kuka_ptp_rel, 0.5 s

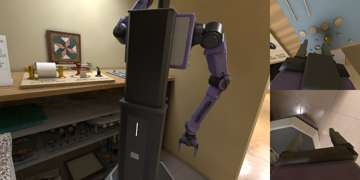R joints 38 22 40 62 -147 -25 118, 199 -242 420, 0 0 -100, 0 -100 0, 94. L joints 153 -18 -26 121 51 -55 5, 412 344 996, -1 0 -100, 58 -81 -1, 50. Torso joints 761. Base. Camera -738 -235 1082, 88 40 -27, 43 -90 7

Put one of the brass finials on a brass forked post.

R: PTP_REL {A1 0.05, A2 0.06, A3 0.03, A4 0.16, A5 -0.02, A6 -0.13, A7 0.05}
L: PTP_REL {A1 -5.89, A2 7.41, A3 12.13, A4 -2.87, A5 -12.90, A6 14.54, A7 16.39}
